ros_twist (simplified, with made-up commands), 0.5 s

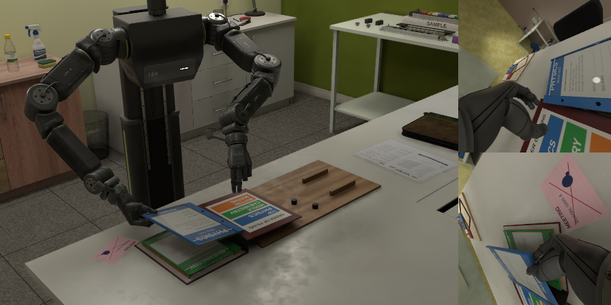R 577 -272 91, 71 70 11, 30 -15 -94, 1, tips 12 33 104, 17 48 105, 1 46 104, -11 44 101, -23 44 92. L 644 -43 147, 8 -3 -100, -91 40 -9, 34, tips 12 -16 104, 20 -63 106, 5 -63 105, -8 -34 56, -18 -33 50. Base. Camera 1950 -767 920, -80 43 -41, 49 87 -3

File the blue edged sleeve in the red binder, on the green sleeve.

right_twist: {linear: {x: 0.001, y: -0.005, z: -0.008}, angular: {x: -0.02, y: -0.03, z: -0.09}}
right_gripper: {position: 0.000}
right_thumb: {thumb_x: 0.000, thumb_y: 0.000, thumb_z: 0.000}
right_index: {index_x: 0.000, index_y: 0.000, index_z: 0.000}
right_middle: {middle_x: 0.000, middle_y: 0.000, middle_z: 0.000}
right_ring: {ring_x: 0.000, ring_y: 0.000, ring_z: 0.000}
right_little: {little_x: 0.000, little_y: 0.000, little_z: 0.000}
left_twist: {linear: {x: 0.000, y: 0.000, z: 0.000}, angular: {x: 0.00, y: 0.00, z: 0.00}}
left_gripper: {position: 0.035}
left_thumb: {thumb_x: 0.000, thumb_y: 0.000, thumb_z: 0.000}
left_index: {index_x: 0.000, index_y: 0.000, index_z: 0.000}
left_middle: {middle_x: 0.000, middle_y: 0.000, middle_z: 0.000}
left_ring: {ring_x: 0.000, ring_y: 0.000, ring_z: 0.000}
left_little: {little_x: 0.000, little_y: 0.000, little_z: 0.000}
cmd_vel: {linear: {x: 0.000, y: 0.000}, angular: {z: 0.000}}
